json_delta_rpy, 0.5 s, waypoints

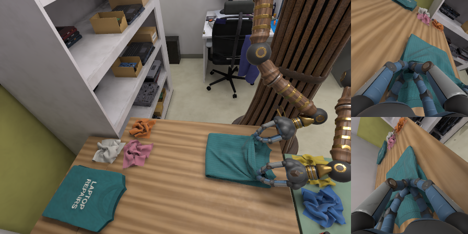R 476 42 860, 61 -65 -45, -18 44 -88, 5, tips 0 -10 179, 12 5 180, -2 14 176, -15 -1 172. L 670 151 858, 43 -77 -47, -7 -54 84, 5, tips 0 9 178, 14 -3 180, -1 -15 175, -15 -1 179. Base. Camera 1136 153 1699, -44 -50 -74, -66 74 -11

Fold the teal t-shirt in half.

{"right": {"position": {"x": -2.9, "y": 5.9, "z": 1.8}, "rotation": {"roll": -3.0, "pitch": -1.5, "yaw": 1.9}, "grip": 0.00, "thumb": {"thumb_x": 0.0, "thumb_y": 20.6, "thumb_z": -13.3}, "index": {"index_x": -33.2, "index_y": -4.9, "index_z": -22.8}, "middle": {"middle_x": 2.0, "middle_y": -21.9, "middle_z": -14.4}, "ring": {"ring_x": 14.0, "ring_y": 1.0, "ring_z": -8.6}}, "left": {"position": {"x": -1.3, "y": 5.0, "z": 1.2}, "rotation": {"roll": -1.7, "pitch": -0.9, "yaw": 0.0}, "grip": 0.00, "thumb": {"thumb_x": 0.0, "thumb_y": -20.2, "thumb_z": -12.9}, "index": {"index_x": -33.3, "index_y": 3.2, "index_z": -23.4}, "middle": {"middle_x": 1.0, "middle_y": 20.3, "middle_z": -13.3}, "ring": {"ring_x": 31.1, "ring_y": 1.8, "ring_z": -20.5}}}
